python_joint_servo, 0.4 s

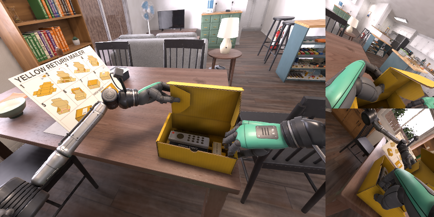R joints 52 43 -36 110 89 -67 -54, 505 -62 817, 22 25 -94, -6 97 25, 3, tips 15 37 124, 22 55 126, 4 56 125, -12 57 122, -29 51 110. L joints 45 40 -18 93 105 -49 21, 614 126 913, -9 -96 -27, -99 12 -9, 2, tips 15 -41 121, 23 -58 124, 6 -59 123, -10 -43 56, -22 -42 51. Torso joints 139. Base. Head 18 22. Camera 205 29 1188, 75 29 -60, 30 -95 -8
right.servo_j([0.913, 0.759, -0.635, 1.927, 1.559, -1.168, -0.940])
right.gripper.move(0.003)
right.move_thumb(0.015, 0.037, 0.124)
right.move_index(0.022, 0.055, 0.126)
right.move_middle(0.004, 0.056, 0.125)
right.move_ring(-0.012, 0.057, 0.122)
right.move_little(-0.029, 0.051, 0.110)
left.servo_j([0.778, 0.692, -0.318, 1.623, 1.835, -0.864, 0.365])
left.gripper.move(0.002)
left.move_thumb(0.015, -0.041, 0.121)
left.move_index(0.023, -0.058, 0.124)
left.move_middle(0.006, -0.059, 0.123)
left.move_ring(-0.010, -0.043, 0.056)
left.move_little(-0.022, -0.042, 0.051)
torso.move(0.139)
base.move(0.000, 0.000, 0.000)
head.move(0.313, 0.386)

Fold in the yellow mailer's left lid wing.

right.servo_j([0.908, 0.742, -0.653, 1.896, 1.560, -1.172, -0.951])
right.gripper.move(0.000)
right.move_thumb(0.020, 0.073, 0.104)
right.move_index(0.019, 0.032, 0.115)
right.move_middle(0.005, 0.047, 0.120)
right.move_ring(-0.012, 0.052, 0.120)
right.move_little(-0.027, 0.051, 0.109)
left.servo_j([0.790, 0.677, -0.324, 1.605, 1.841, -0.880, 0.342])
left.gripper.move(0.000)
left.move_thumb(0.015, -0.041, 0.122)
left.move_index(0.023, -0.057, 0.124)
left.move_middle(0.006, -0.057, 0.123)
left.move_little(-0.021, -0.041, 0.051)
torso.move(0.138)
